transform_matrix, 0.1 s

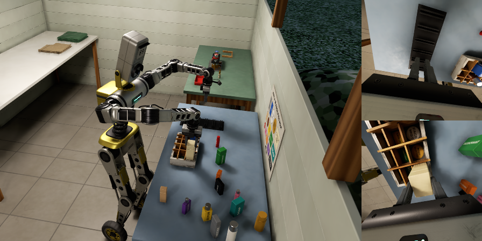R 469 -2 146, 0 0 -100, 97 24 0, 45. L 389 460 196, 0 0 -100, 25 -97 0, 13. Base. Camera 924 -1293 1189, -32 78 -54, 91 41 5
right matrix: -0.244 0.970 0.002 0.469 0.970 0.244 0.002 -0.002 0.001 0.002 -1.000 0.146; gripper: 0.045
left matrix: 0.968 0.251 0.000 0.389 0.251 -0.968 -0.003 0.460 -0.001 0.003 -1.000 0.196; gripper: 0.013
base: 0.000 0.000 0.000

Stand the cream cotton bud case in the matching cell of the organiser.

right matrix: -0.245 0.969 0.001 0.469 0.969 0.245 0.001 -0.002 0.001 0.002 -1.000 0.123; gripper: 0.032
left matrix: 0.968 0.251 -0.001 0.389 0.251 -0.968 -0.004 0.460 -0.002 0.004 -1.000 0.196
